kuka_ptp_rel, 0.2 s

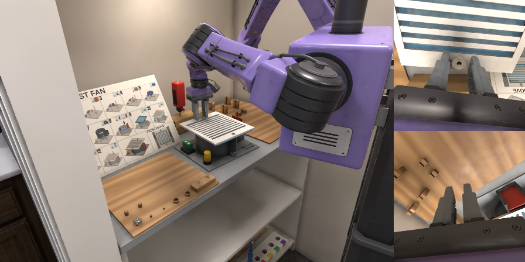R joints 152 -10 -25 117 42 -50 -74, 432 -361 174, 1 0 -100, -73 69 -1, 16. L joints 105 -18 53 52 -28 -82 55, 527 -120 112, 1 0 -100, 43 90 1, 33. Torso joints 803. Base. Camera -16 702 522, 51 -74 -44, -84 -55 -5

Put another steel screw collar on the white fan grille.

L: PTP_REL {A1 0.93, A2 0.36, A3 0.39, A4 0.42, A5 0.60, A6 -0.68, A7 0.18}
